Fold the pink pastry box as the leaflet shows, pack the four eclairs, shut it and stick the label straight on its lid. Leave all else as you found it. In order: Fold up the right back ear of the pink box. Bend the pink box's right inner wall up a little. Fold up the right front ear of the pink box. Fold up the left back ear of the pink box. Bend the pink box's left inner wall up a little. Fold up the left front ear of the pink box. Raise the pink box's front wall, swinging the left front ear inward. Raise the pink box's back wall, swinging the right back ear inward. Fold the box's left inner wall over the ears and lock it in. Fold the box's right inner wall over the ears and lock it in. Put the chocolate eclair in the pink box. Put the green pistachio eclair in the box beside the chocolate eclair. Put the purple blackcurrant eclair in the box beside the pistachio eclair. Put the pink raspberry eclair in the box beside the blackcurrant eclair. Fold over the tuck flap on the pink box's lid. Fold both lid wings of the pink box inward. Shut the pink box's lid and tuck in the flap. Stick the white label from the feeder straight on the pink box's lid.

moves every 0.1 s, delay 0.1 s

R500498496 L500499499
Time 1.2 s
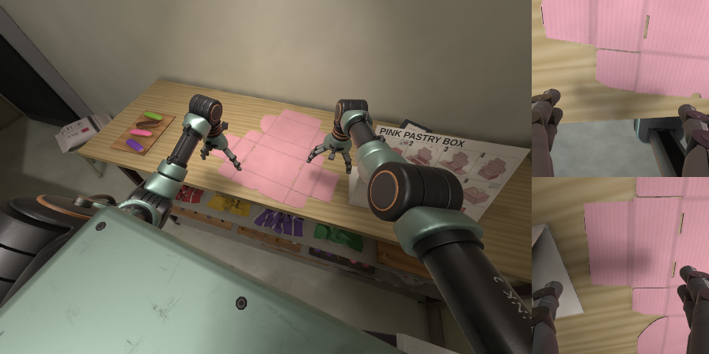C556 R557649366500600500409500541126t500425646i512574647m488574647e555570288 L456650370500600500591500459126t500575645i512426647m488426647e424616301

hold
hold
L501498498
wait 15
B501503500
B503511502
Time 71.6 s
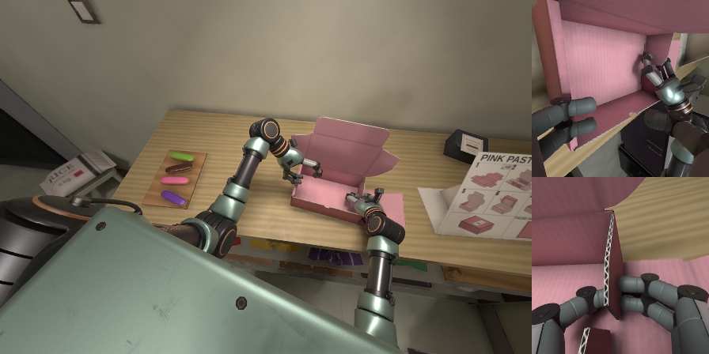C556 R588670344513559580597509477000t500490629i512505629m488506631e548630225 L535645347566572477568431476047t500533629i512469630m488468630e465623290

R497506499500498500500t500503498i500497499m500497498 L499517494500497500500
R497503499499498500500t500499500i500501500m500501500 L499519494
R498501499498498500500 L499516497500499500500i500498501m500499501
R499499499498498501500t500498500i500502500m500502500 L500515497m500496502
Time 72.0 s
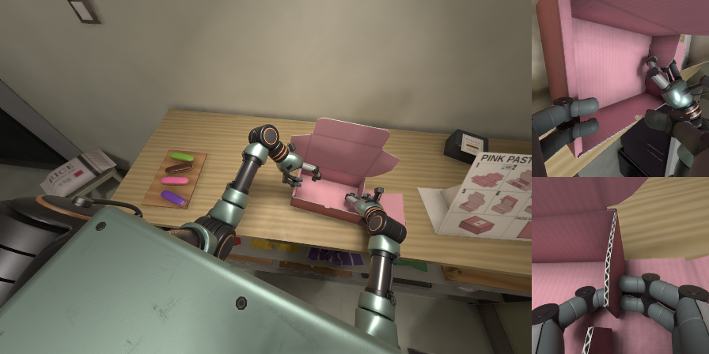C556 R587670344511561578597509479001t500488629i512507630m488506631e549630225 L535649346566572480569431477043t500533629i512472629m488472628e464624287

R500495500497498501500t500500499i500500499m500500499 Li500493503m500493504
R500481500493498502500t500495500i500505500m500506500 Li500490504m500491505
R501466499490499504500t500496500m500506500 Li500489504m500489505
R502461497487500505500t500491500i500511501m500512500 Li500487505m500488506
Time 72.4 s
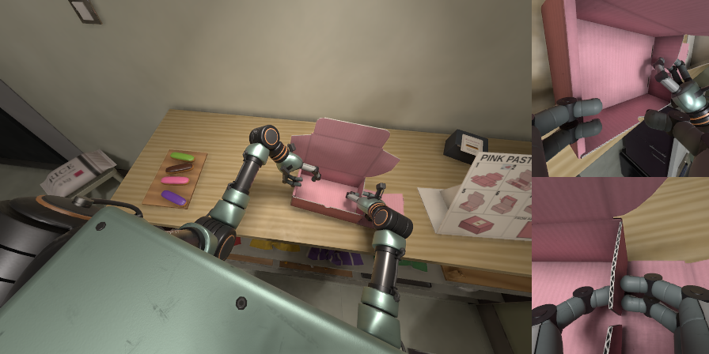C556 R587663343507569572598510481009t500485629i512510630m488511631e550629229 L535649346565574481570432477041t500533629i512475628m488474628e465624288

R504464495486500505500t500499500i500505501m500505500 Li500486505m500487506
R509473493486500505500t500493501i500510501m500509500 L501513497i500485505m500486506
R515480491485499506500t500499500i500503500m500503500 Li500485504m500486505
R519487490484499507500t500492501i500508500m500508500 Li500484504m500485505
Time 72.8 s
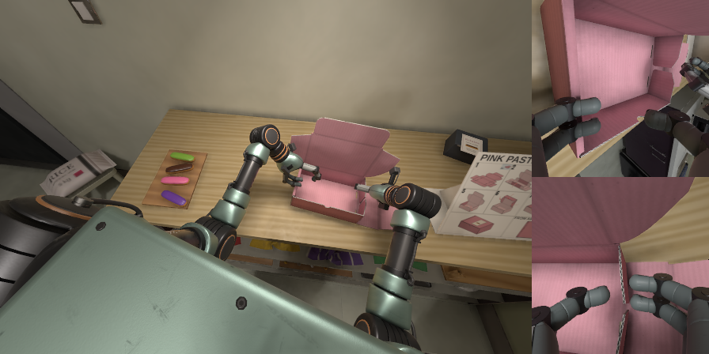C556 R590651340501582557597514479024t500479630i512519631m488520631e558626238 L535649346565574481570432477043t500533629i512473630m488473630e465624288

R522491488484499507500t500498500i500502500m500502500 Li500483504m500484505
R524495487483499507500t500493500i500508500m500508500 Lm500484505
R527498487482498507500t500498500i500502500m500502500 L500515497i500483503m500484504
R530502489481499507500t500493501i500507500m500507500 Li500483503m500483504
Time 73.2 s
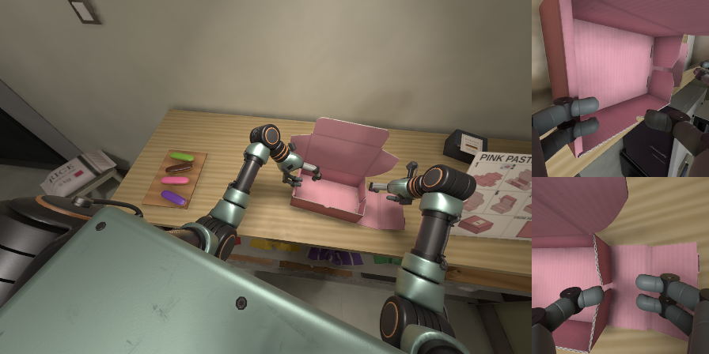C556 R599649334491593536596518477035t500473630i512525631m488526631e574621245 L535649346565574481570433477045t500533629i512471631m488471630e465624288

R532507490481500506500t500498500i500502500m500502500 Li500483503
R535512490480500505500t500494501i500506500m500506500 Li500483503m500483504
R533514491482500503500t500496500 Li500483503
R521509495488500501500 Lm500483504
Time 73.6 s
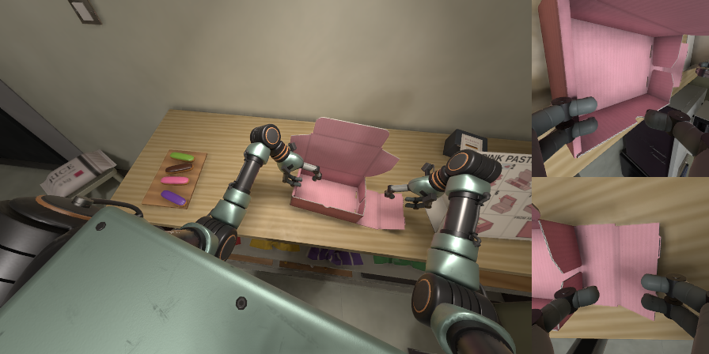C556 R613653328483598510594519472045t500468631i512530631m488530631e586611255 L535648346564574481570433477046t500533629i512469631m488470630e465624288

R508504499495500500500t500499499 Li500483503
hold
Lm500483504
Lm500483505
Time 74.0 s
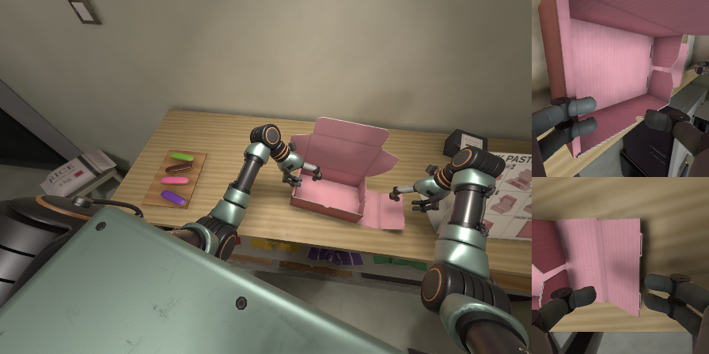C556 R615654328483598505594518471047t500467630i512532631m488532631e587609256 L535648346564574481570433477047t500533629i512468631m488469630e465624288

hold
hold
R499500502 Lm500483504
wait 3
R503518499499501497500
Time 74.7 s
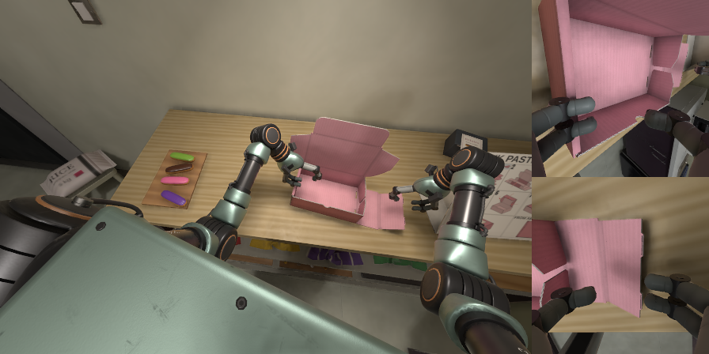C556 R615654328483598506594518471047t500467630i512532631m488532631e587609256 L535648346564574481571433477048t500533629i512467631m488469631e465624288

R506536497498501494500
R505546496498501495500
R500541499 Li500486504
R488525504501500502500
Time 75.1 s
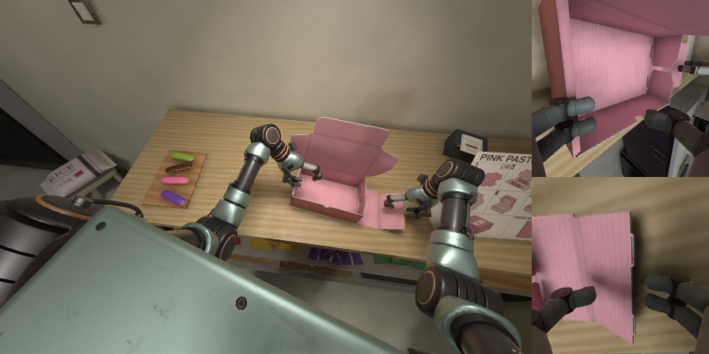C556 R617670326489599504595512469047t500467630i512532631m488532631e585611255 L535648346564574481571433477048t500533629i512467631m488469631e465624288

R476505509502500507500
R470494511503500510500 Lm500483504
R470491511504500511500
R471478511507500510500
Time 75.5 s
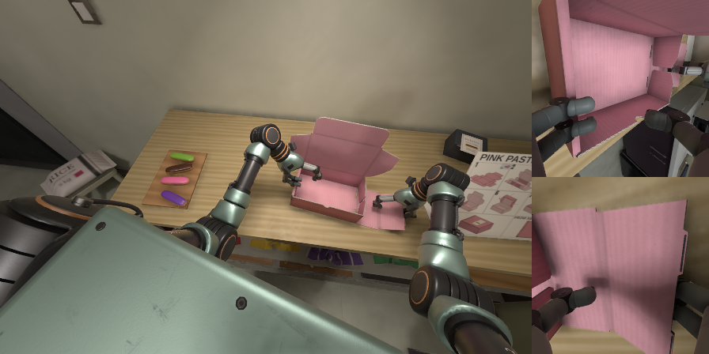C556 R606670330477597508592524470048t500467630i512532631m488532631e582612256 L535648346564574481571433477048t500533629i512467631m488469631e465624288

R470463510510500509500 Li500487504
R466458510510499507500
R461462512509499507500m500499499
R458470514510498510500
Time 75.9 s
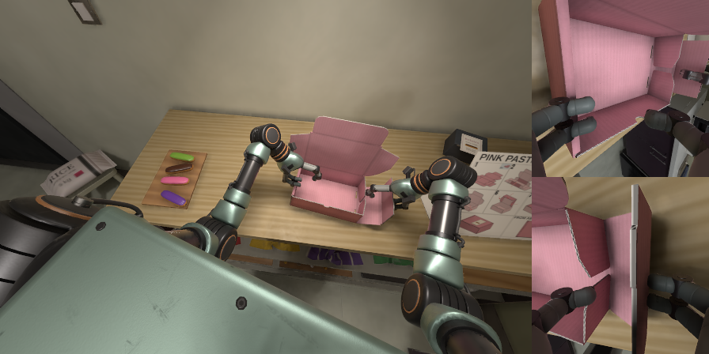C556 R592654334467592521589537475049t500467630i512533631m488534631e578616253 L535648347564574481571433477048t500533629i512467631m488468631e465624288

R457479514511498514500 Li500488503
R458487513511497517500m500498501
R463493512510497516500m500498501 Lm500483503
R477498508506498510500 Li500488503
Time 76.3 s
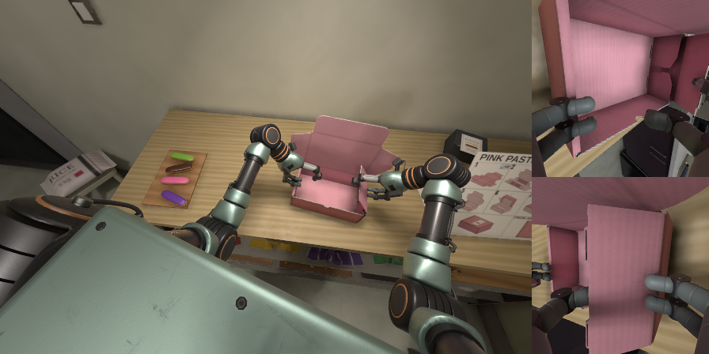C556 R576646339450580532581557486051t500466630i512532631m488536629e574618251 L535648347564574481571433477048t500533629i512467631m488468631e465624288

R488500505t500500501i500497500m500492502 Li500489503
R504497501502501498500t500504500i500497499m500496500
R514492498502502494500t500507498i500494498m500494499
R519489496502503492500t500512495i500491497m500492497 Li500489503
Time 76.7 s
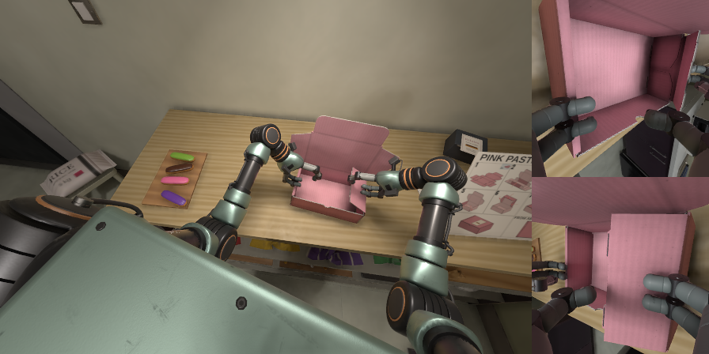C556 R575644339448578536580558488044t500468630i512530630m488529630e573619250 L535648346564574481570433477047t500533629i512468631m488469631e465624288

R520487496503503492500t500512495i500490497m500490497
R519487495503502491500t500510497i500491498m500491498
R519487495502502491500
R518487496502502491500t500502501i500497501m500497501 Li500490503
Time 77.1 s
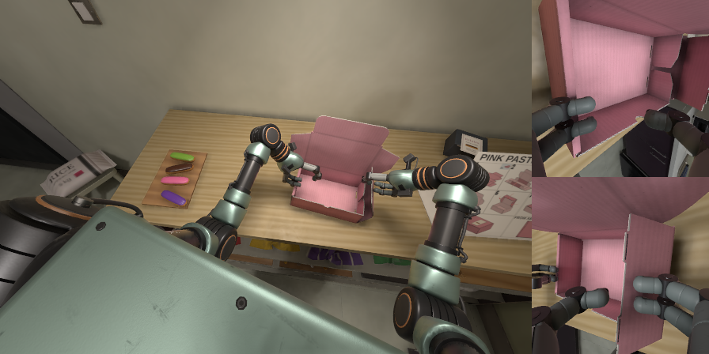C556 R584638337461583541587547487019t500482625i512519627m488519627e576620247 L535648346564574481571433477047t500533629i512468631m488469631e465624288

R519487496502502491500t500500502
R518487496502502491500t500501501i500498501m500497501
R518488496502502492500t500503500i500496500m500496500
R511493498501502495500t500505499i500495500m500495500 Lm500483502
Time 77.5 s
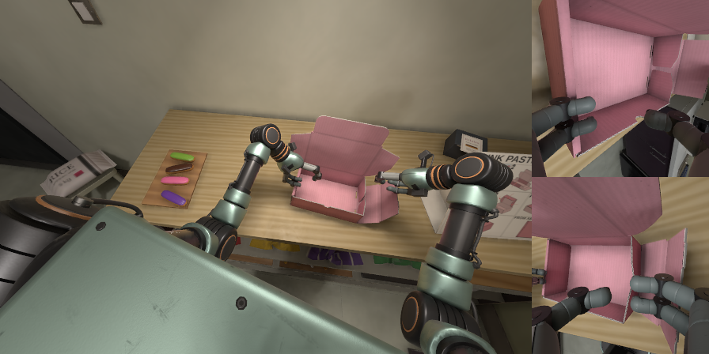C556 R593633334473585545592536486015t500484627i512516628m488516628e580619245 L535648346564574481571433477047t500533629i512468631m488469631e465624288

Rt500497502i500502502m500502502
Rt500496503
Rm500504502
R503501501t500500501i500501501m500501501 Li500490503m500482503
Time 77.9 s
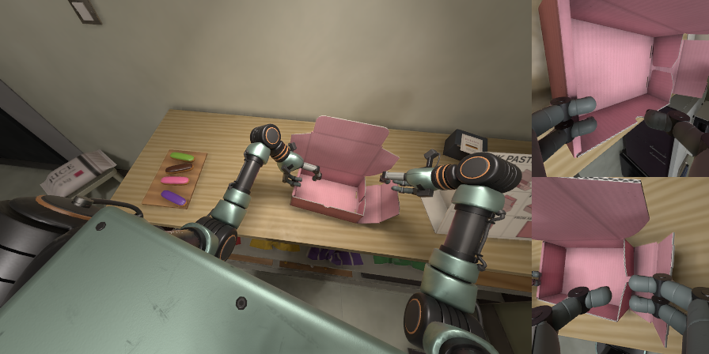C556 R594632334475586545592535485018t500482629i512517630m488517630e580619244 L535648346564574481571433477047t500533629i512468631m488469631e465624288

R519505498502498503500t500503499i500498500m500498500
R536511495505496506500t500504500i500497500m500497500
R546519493506496508500t500503499i500499499m500499499
R542527493506497507500t500505498i500496498m500496498 Li500489502
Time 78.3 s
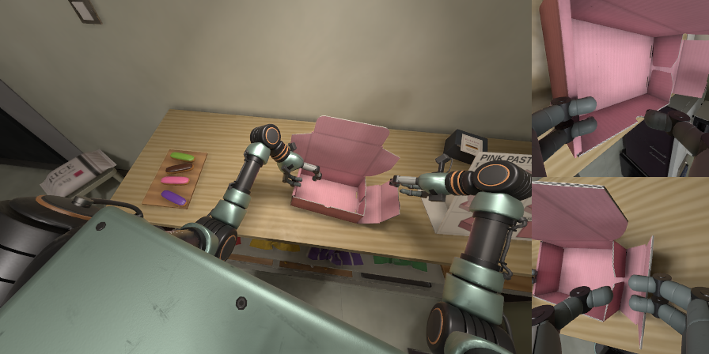C556 R606636332467581548590542491013t500485629i512516630m488515630e592616237 L535648346565574481570433477047t500533629i512469631m488469631e465624288

R527539496504498504500t500499500i500499500m500499500
R510548499t500501500i500498500m500498500
R495546503t500498501i500501501m500501501
R487537506501500500500t500496501i500503501m500503501
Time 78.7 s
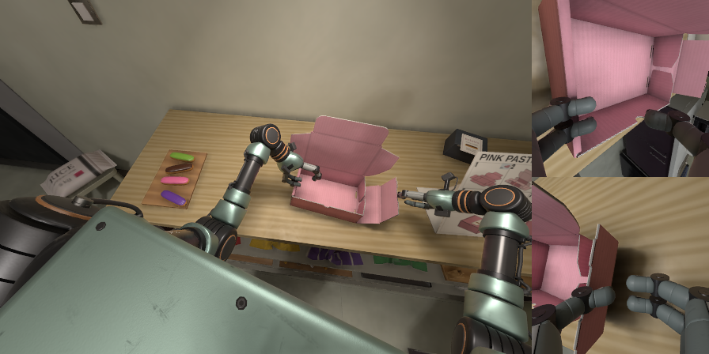C556 R612653331463578551589546494010t500486628i512514630m488514630e594617234 L535648346564574481571433477047t500533629i512468631m488469630e465624288

R483521508501499502500t500494502
R483503508502498502500t500493502i500504501m500504501
R481493509502498502500t500493502i500504501m500504501
R478491510502499502500t500494501m500504500
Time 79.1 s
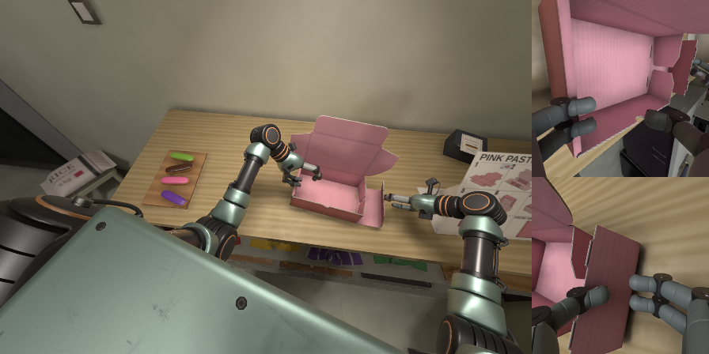C556 R605657334459575552587549498022t500479630i512518631m488518631e590619235 L535648346564574481571433477047t500533629i512468631m488469630e465624288

R475490511502499502500t500492501i500505500m500505500 Li500490503m500482504
R473492512503498502500t500495500i500503500m500503500
R470497512503498502500t500493500i500505500m500505500
R466502512503499501500t500496500m500503500
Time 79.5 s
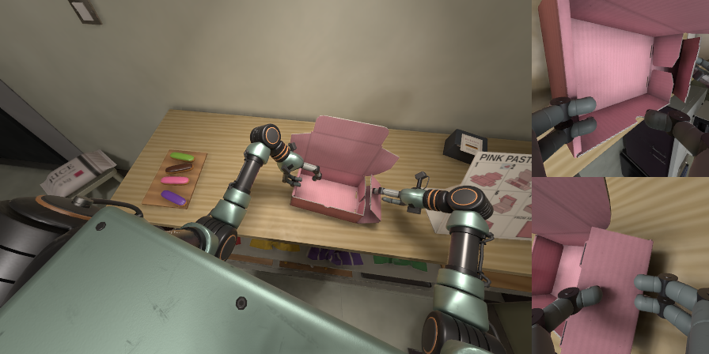C556 R594653338456572554586551502033t500472630i512522631m488521629e584621237 L535648346564574481571433477047t500533629i512468631m488469631e465624288

R465512509501500500500t500495499i500506499m500507501
R467526505497501499500t500499499m500510505
R475538501491503499500i500503500m500515509 Li500490503
R491530503488503498500t500499502i500497500m500500502
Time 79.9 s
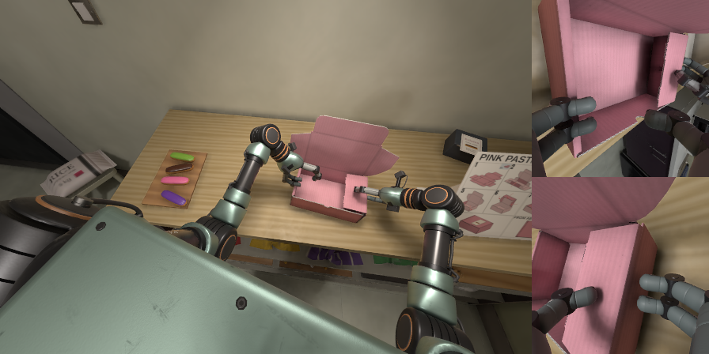C556 R583660340458574552587550499043t500468629i512528630m488528631e573624239 L535648346564574481570433477047t500533629i512468631m488469631e465624288

R500524501488502499500t500501502i500495499m500494499
R502516501492501500500i500495499m500492498
R502509501t500504500 Lm500481504
R502505501t500504499 Li500489503
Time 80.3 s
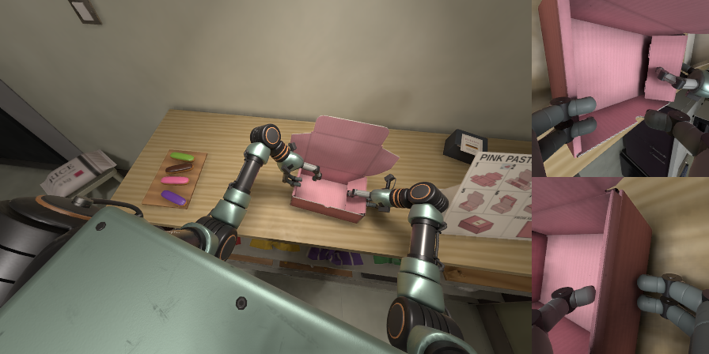C556 R583667340459580544587549491038t500468631i512523630m488523629e572622243 L535648346564574481570433477047t500533629i512468631m488469631e465624288

R503504501t500504498i500497499m500497500
R503504501t500504498
R504503501t500506497i500494499m500494499
R503502501t500507497i500494499m500494499
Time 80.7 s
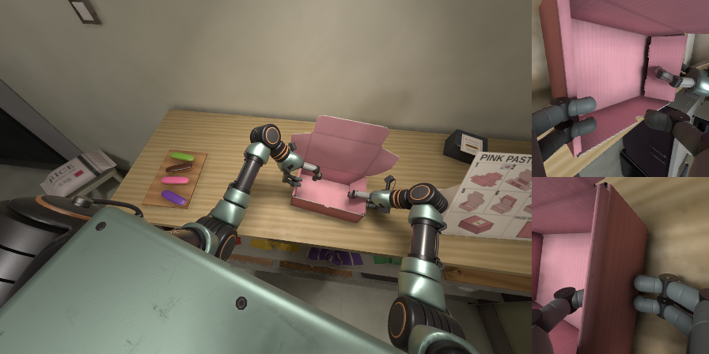C556 R584669340459580544587549491032t500471629i512520629m488520629e573622243 L535648346565574481570433477047t500533629i512468631m488469631e465624288

R503502501t500507498i500494500m500494499
R503502500t500508498i500495500m500494499
Rt500510497i500495499m500494499 Lm500481504
R502502501t500511496i500494498m500493498 Lm500481505
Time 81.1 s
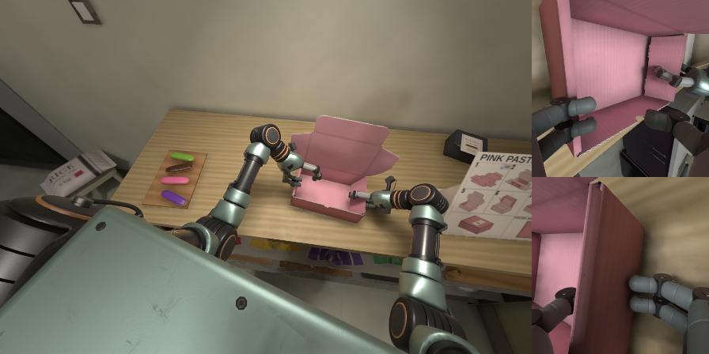C556 R585669340460580544587548492027t500472630i512516629m488516629e574622243 L535648346565574481570433477047t500533629i512468631m488469631e465624288

Rt500512495i500494498m500493498
Rt500512495i500494498m500493498
Rt500512495i500494498m500493498
Rt500512495i500494498
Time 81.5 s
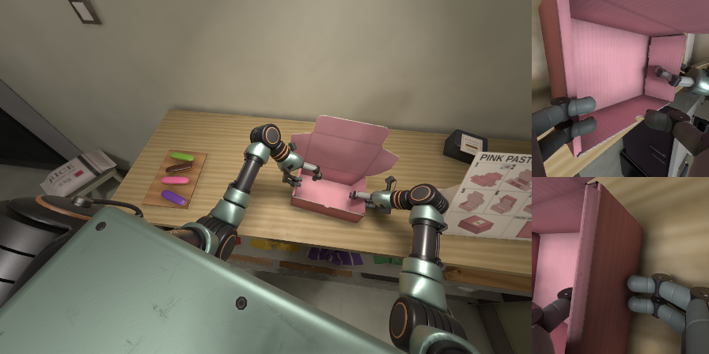C556 R585669340460580544587548492024t500474630i512515629m488515629e574622243 L535648346564574481570433477047t500533629i512468631m488468631e465624288

hold
Rt500512494i500493497m500492497
hold
Rt500515493i500490496m500489496
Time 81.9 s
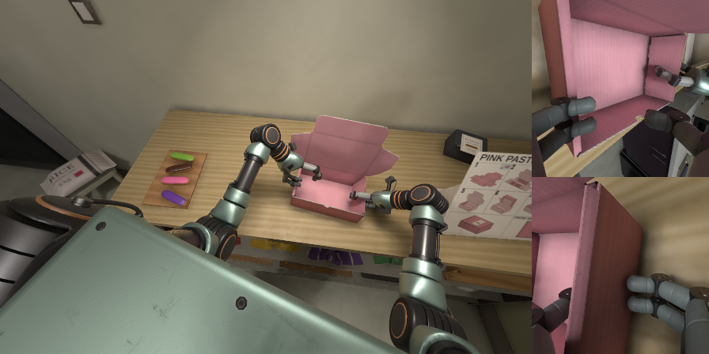C556 R585669340460580544587548492023t500475629i512514629m488514629e574622243 L535648346564574481570433477047t500533629i512468631m488468631e465624288

hold
Rt500516493i500490496m500489496
hold
hold
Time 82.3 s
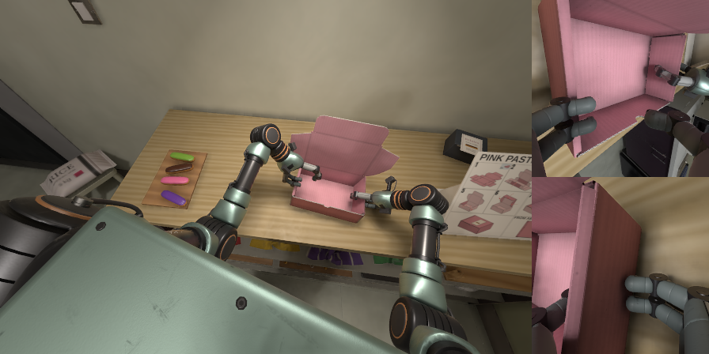C556 R585669340460580544587548492018t500477630i512513629m488513629e574622243 L535648346564574481570433477047t500533629i512468631m488468631e465624288

hold
R499501502
R499504502506500499500
R499507502513500497500
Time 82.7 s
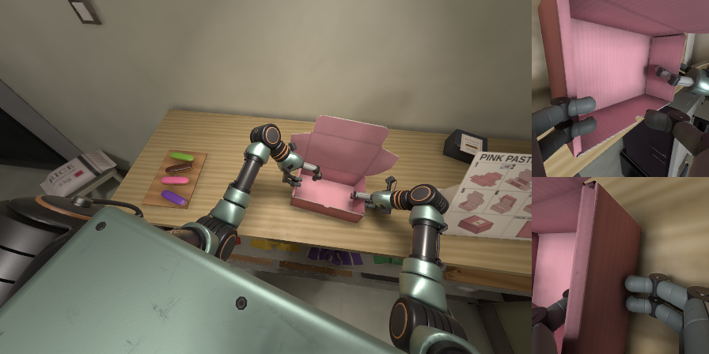C556 R585669340461579547588547493017t500478630i512512629m488512629e573623242 L535648346564574481570433477047t500533629i512468631m488468631e465624288

R498509501516500496500
R498512501517500495500
R498516501517500495500
R498521499517499496500
